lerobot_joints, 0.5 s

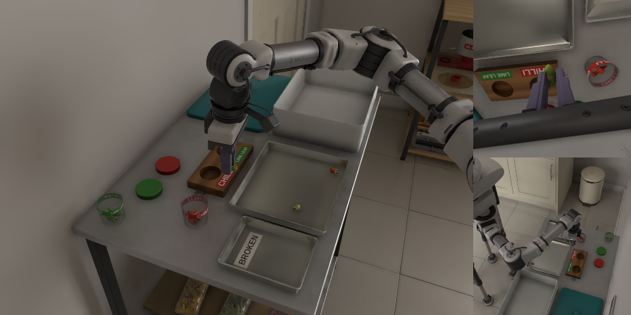R joints 24 102 -78 101 -78 98 -126, 678 236 89, 4 1 -100, -44 90 0, 14. Torso joints 504. Base. Camera 224 698 616, 54 -58 -62, -74 -68 -1
{"j1.pos": 23.9, "j2.pos": 102.3, "j3.pos": -78.1, "j4.pos": 101.5, "j5.pos": -77.7, "j6.pos": 97.6, "j7.pos": -126.3, "grip.pos": 13, "t1.pos": 504.1, "forward.pos": 0.0, "left.pos": 0.0, "turn_left.pos": 0.0}

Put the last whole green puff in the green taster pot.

{"j1.pos": 0.6, "j2.pos": 102.7, "j3.pos": -84.7, "j4.pos": 70.3, "j5.pos": -84.3, "j6.pos": 95.0, "j7.pos": -135.2, "grip.pos": 12, "t1.pos": 504.1, "forward.pos": 0.0, "left.pos": -0.2, "turn_left.pos": 0.0}
